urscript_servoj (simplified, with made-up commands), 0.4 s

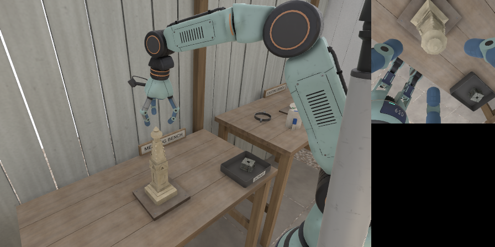R joints -19 17 81 -2 68 96, 515 169 382, 13 5 -99, 23 -97 -2, 74, tips 0 -45 146, 40 23 146, -39 23 147. Torso joints 287. Base. Camera -88 518 720, 70 -55 -46, -62 -79 0
servoj([-0.3250, 0.2918, 1.4145, -0.0379, 1.1796, 1.6739])
rq_move(122)
set_thumb([0.000, -0.045, 0.146])
set_index([0.040, 0.023, 0.146])
set_middle([-0.039, 0.023, 0.147])
set_torso([0.287])
set_base([0.000, 0.000, 0.0000])

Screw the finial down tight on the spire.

servoj([-0.3348, -0.0068, 1.7585, -0.0530, 0.9670, 1.6902])
rq_move(121)
